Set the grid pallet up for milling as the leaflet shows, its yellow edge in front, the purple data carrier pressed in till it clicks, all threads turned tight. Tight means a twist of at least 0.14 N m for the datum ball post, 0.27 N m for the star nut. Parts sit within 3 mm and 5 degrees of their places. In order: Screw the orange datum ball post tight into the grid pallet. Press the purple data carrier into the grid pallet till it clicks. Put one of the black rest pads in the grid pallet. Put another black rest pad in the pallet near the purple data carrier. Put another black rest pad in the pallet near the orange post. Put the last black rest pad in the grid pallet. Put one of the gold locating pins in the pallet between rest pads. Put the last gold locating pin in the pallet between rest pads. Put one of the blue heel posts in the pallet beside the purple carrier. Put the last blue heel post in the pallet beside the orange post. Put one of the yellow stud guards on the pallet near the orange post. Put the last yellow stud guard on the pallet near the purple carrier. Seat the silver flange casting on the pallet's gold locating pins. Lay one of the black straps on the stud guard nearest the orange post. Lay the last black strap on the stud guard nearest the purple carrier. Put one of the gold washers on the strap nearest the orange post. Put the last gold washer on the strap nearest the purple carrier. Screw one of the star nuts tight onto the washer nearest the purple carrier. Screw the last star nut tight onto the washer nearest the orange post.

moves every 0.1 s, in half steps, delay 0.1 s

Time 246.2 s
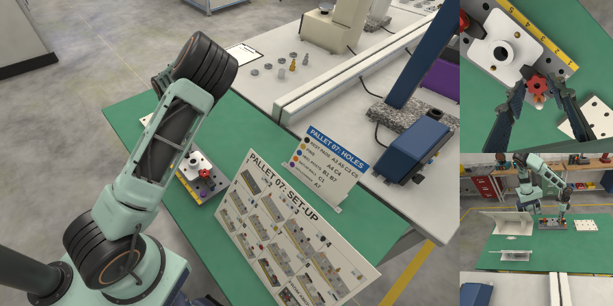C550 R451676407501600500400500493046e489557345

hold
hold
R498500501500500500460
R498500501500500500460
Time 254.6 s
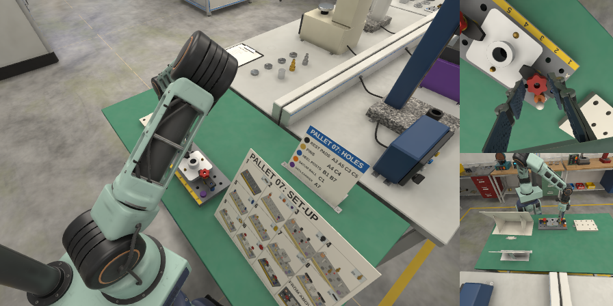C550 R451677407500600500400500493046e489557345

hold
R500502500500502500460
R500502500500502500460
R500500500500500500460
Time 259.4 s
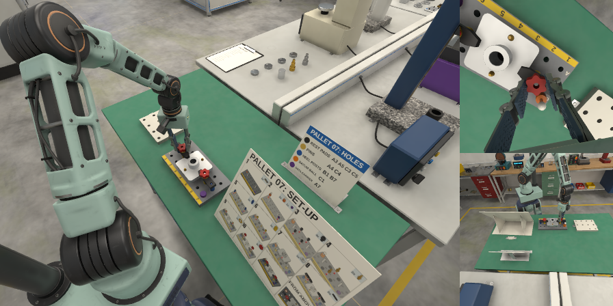C550 R451677407500600500400500507035e426545349

hold
hold
hold
hold
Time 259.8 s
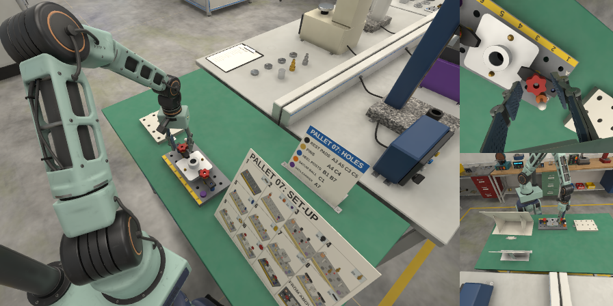C550 R451677407500600500400500508060e426545349

hold
R500496500
R500476500
R499450498500498500500
R496422495500484500500
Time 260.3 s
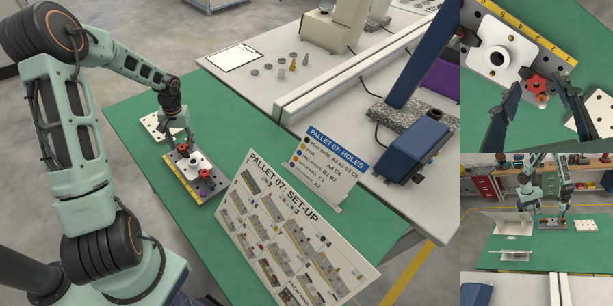C550 R451673407500600500400500507060e426543346

R492402486499468498500
R482400468499456498500
R474412451498452499500
R470436446498458499500
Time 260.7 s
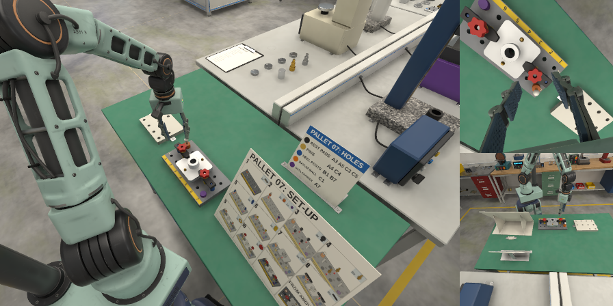C550 R448654402501600501402501483060e428531330

R473460450498470501500
R483484470498486501500
hold
hold
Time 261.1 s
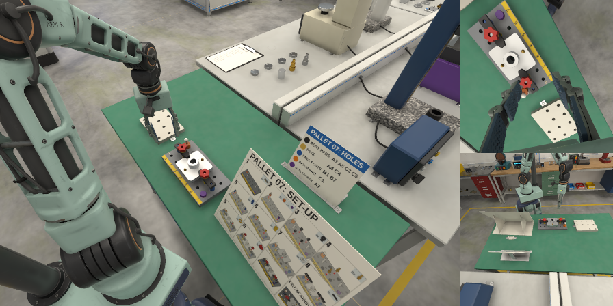C550 R444646393501600501406501465060e430527321

R500500500
hold
hold
hold
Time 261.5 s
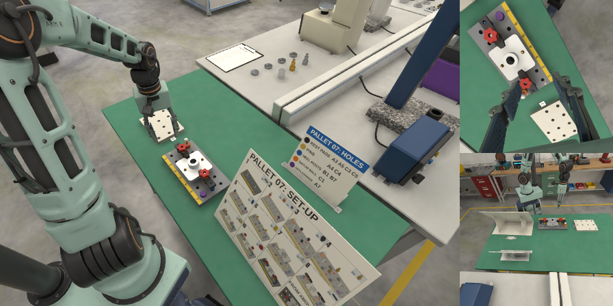C550 R444646393501600500406501465060e430527321

hold
hold
hold
hold
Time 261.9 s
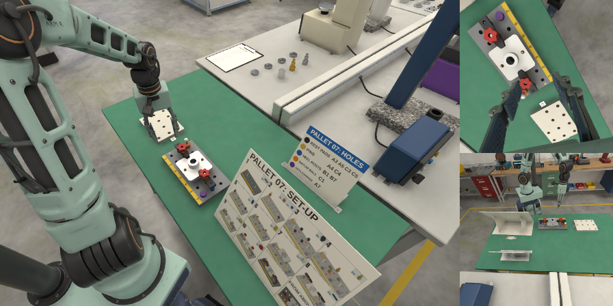C550 R444646393501600500406501465060e430527321

hold
hold
hold
hold
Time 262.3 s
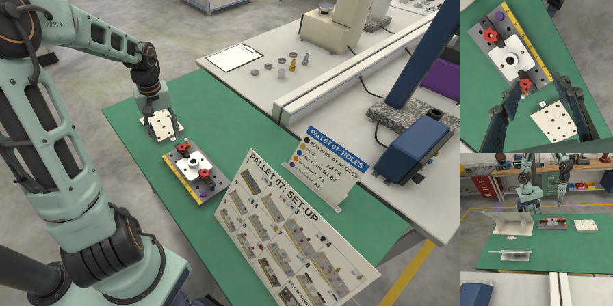C550 R444646393501600500406501465060e430527321

done
